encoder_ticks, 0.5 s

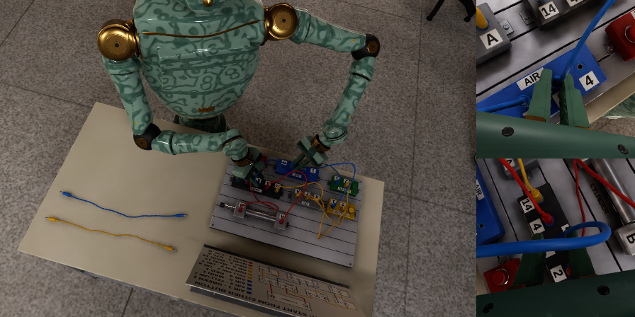R joints 38 0 -63 95 46 -91 49, 420 133 915, 37 43 -82, 74 -67 -2, 23. L joints 55 75 -87 107 113 -38 -48, 386 289 879, 20 -56 -80, -94 -33 0, 10. Torso joints 388. Base. Camera 830 -143 2083, -39 17 -90, 23 97 9
2485,2046,1328,3132,2576,1011,2607,23,2678,2900,1056,3268,3336,1610,1501,10,388,0,0,2048

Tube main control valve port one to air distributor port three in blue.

2489,2050,1349,3193,2619,928,2642,23,2678,2898,1056,3265,3331,1614,1501,1,388,0,0,2048
